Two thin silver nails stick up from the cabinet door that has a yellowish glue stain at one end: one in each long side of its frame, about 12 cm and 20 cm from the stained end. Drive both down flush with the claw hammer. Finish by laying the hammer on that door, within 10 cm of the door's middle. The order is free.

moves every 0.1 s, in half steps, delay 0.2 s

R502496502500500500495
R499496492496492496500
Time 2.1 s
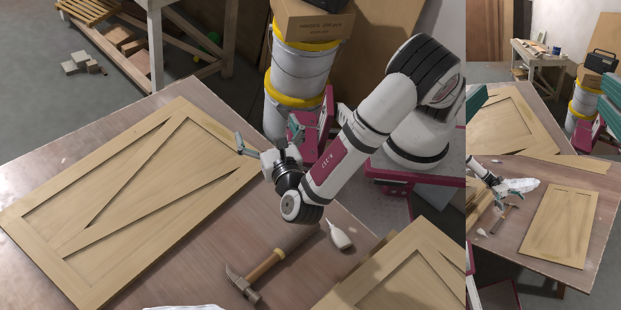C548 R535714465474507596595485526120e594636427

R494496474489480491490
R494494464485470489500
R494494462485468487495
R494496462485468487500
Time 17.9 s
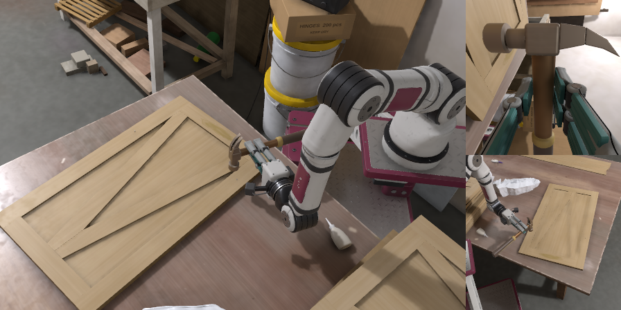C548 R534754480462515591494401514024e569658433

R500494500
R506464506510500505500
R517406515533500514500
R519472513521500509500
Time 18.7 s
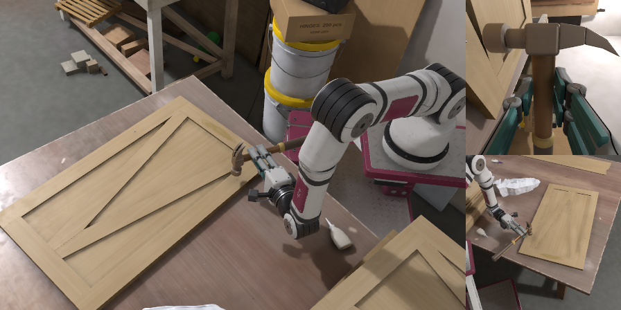C548 R537765481462513591495401512024e567666430

R506582500479502491500e478538505
R504622496479500491500e468572494
R500410504521500509500e524462492
R494328500525498508500e545394509
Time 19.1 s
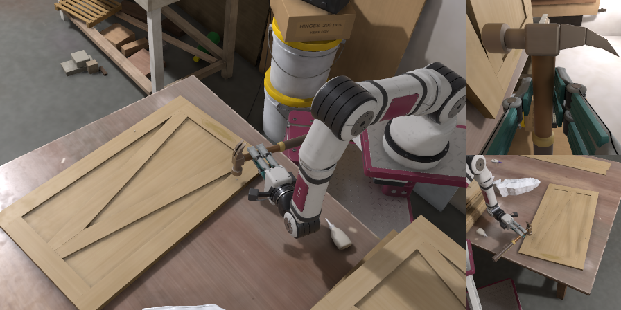C548 R537765482461513591496401512024e565670429

R488454493492502497500
R483562487477502489500
R489550493
R500506500
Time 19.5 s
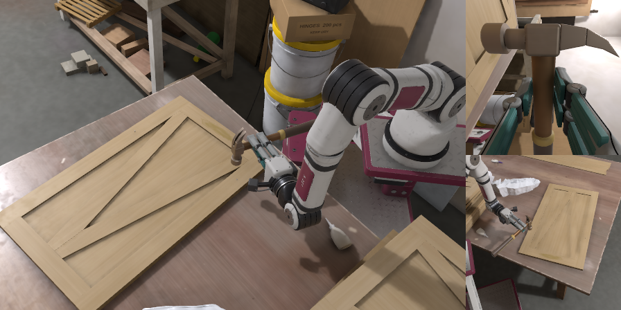C548 R534753480462513591495401512024e569659432

R504494502498500500500
R502494502498500500500
hold
hold
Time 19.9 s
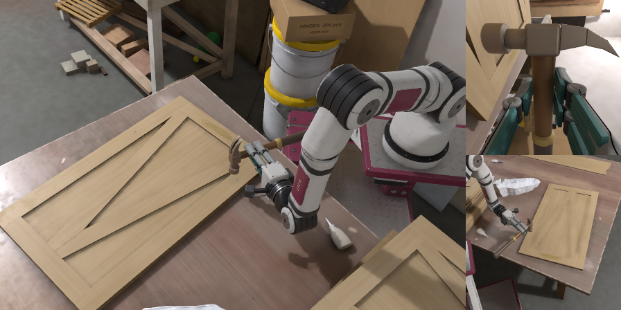C548 R534755480461515591494401514024e568659432

R509436515525500512500
R516410525541500517500
R516554507506500502500e479564483
R515688487469500486500e449618493
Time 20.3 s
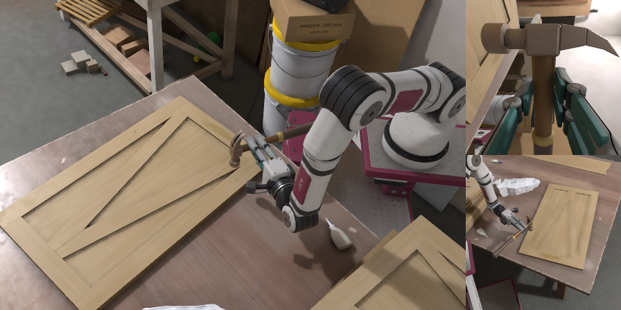C548 R535745483461499592500400499024e571658429

R506546498494500498500e488534495
R495344514529498512500e536416504
R498454506506500498500e508470505
R509646487471502488500e466582498
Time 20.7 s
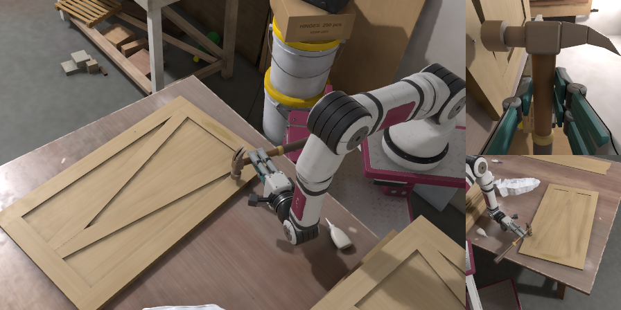C548 R536750483460500592500400500024e569663429

R504542496498500498500e489536491
R495340516529500514500e534416506
R500458506502500500500e507464510
R509644489471502488500e466582498
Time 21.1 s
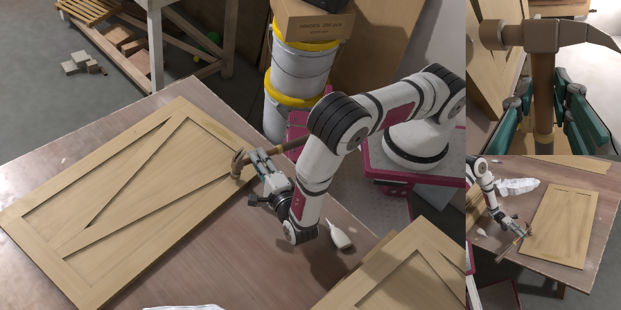C548 R536751482460500592500400500023e569663429

R504540494498500498500e491538489
R495342514529498514500e536416504
R498456506504500498500e508474505
R509644489471502488500e466582498
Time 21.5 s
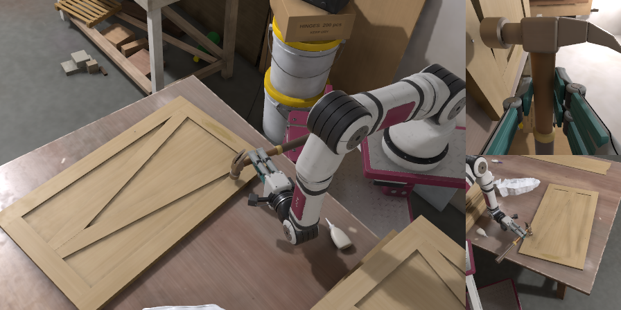C548 R536751482460500592500400500020e569663429

R504538494498500498500e489534493
R495340516533500514500
R500454506506500502500e510478501
R509646487471502490500e466582498
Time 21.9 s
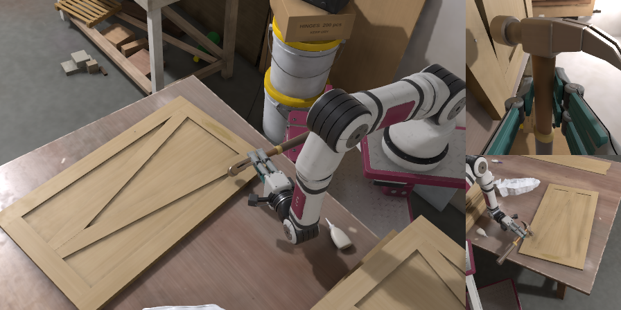C548 R536751483460500592499400500020e569663428

R504536498498500500500e489536493
R495342514531498514500e534416504
R498452506504500498500e509468507
R509648487469502486500e466580500
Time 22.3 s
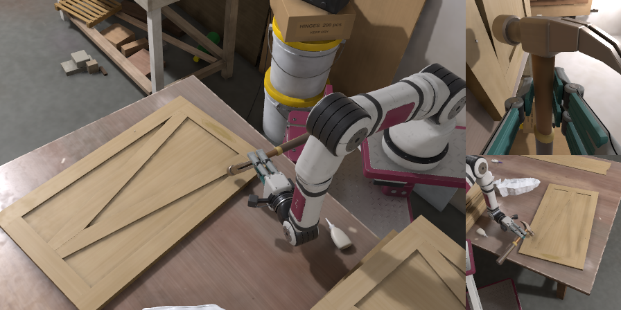C548 R536757482460503592499400503020e566672427

R504538496498500498500e489536493
R493326516531500514500e538408504
R488366505510502505500e529400520
R489520483477502489500
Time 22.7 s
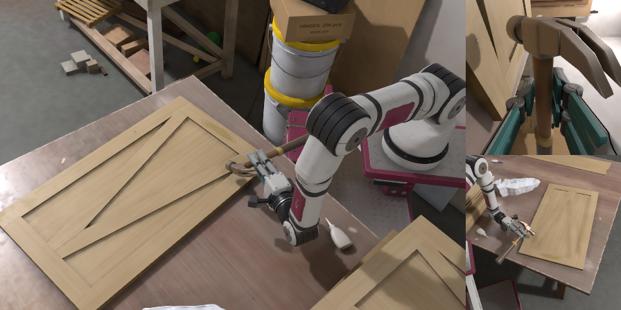C548 R536757482460502592499400502015e566672427

R491562481477500489500
R498522494
hold
hold
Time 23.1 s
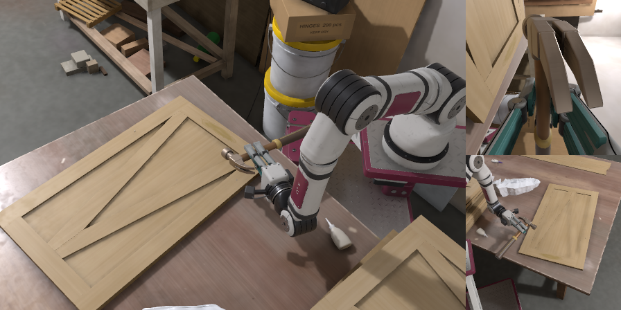C548 R534755480461511592496401510015e568661431

hold
R502494502500500500500
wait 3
R503490478486498495500
R503488452471494488500
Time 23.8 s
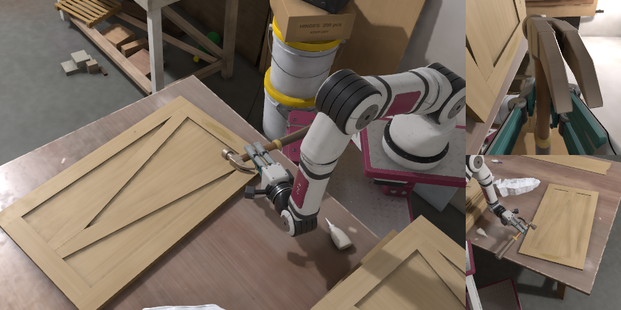C548 R534754480461511591496401510015e568661431

R504488440465494486500
R504490440467494486500
R504490440467494486500
R504492440465492486500
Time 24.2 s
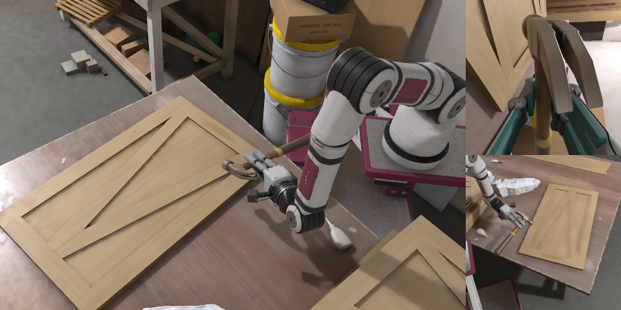C548 R534753468459535584485406532015e573648436

R502494442465494486500e513452543
R502494440465494484500
R500494440467494484500
R500496440467492486500
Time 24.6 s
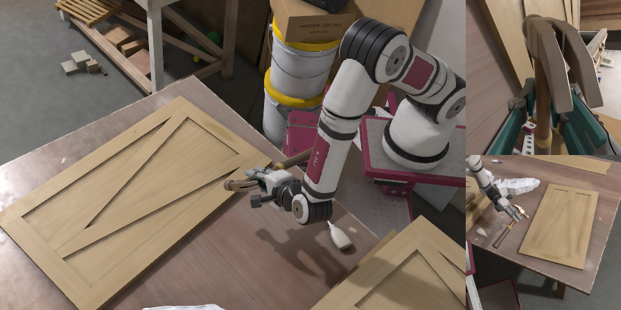C548 R534753455461560570473420554015e577637444

R500500440465494486500
R500500440465494486500
R500500438465494486500
R500502438465494486500
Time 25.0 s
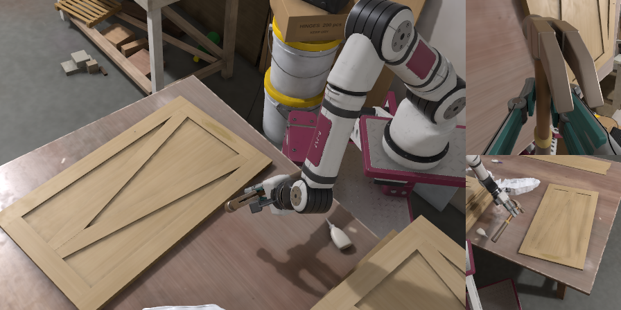C548 R534754442465579551463439570015e578631451

R498504440467492486500
R498504440467492484500
R500506440469490480500
R498506442472488478500
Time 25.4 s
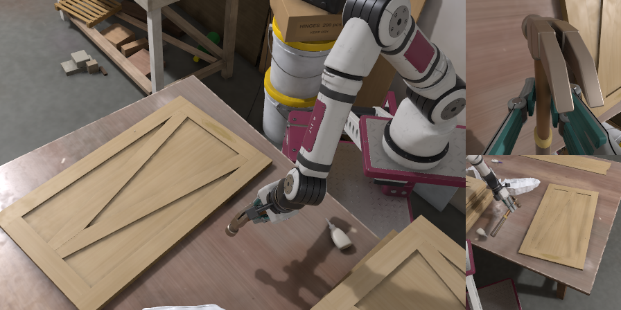C548 R534755430471591531454459579015e578630456

R496508444476488475500e453532543
R498510446476486473500
R499512448478486473500
R499512450478486475500
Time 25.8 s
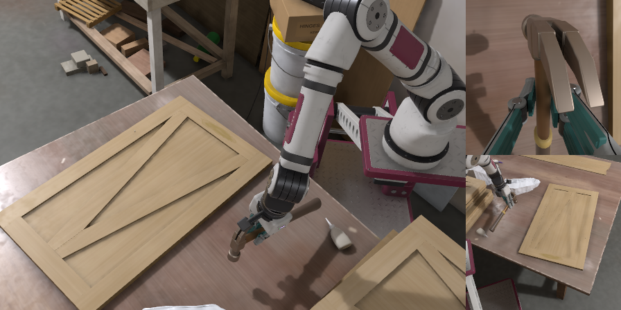C548 R533758417486598511442483580015e570634464

R499518456481488479500
R498524466485490483500
R501528478491494489500
R501526488494496494500
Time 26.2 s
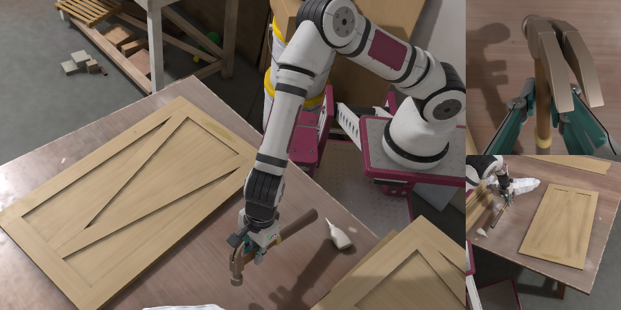C548 R532763407503600496433505574015e560645471

R502518496
R502510500500500500506
R502508502
R500508502500500500500
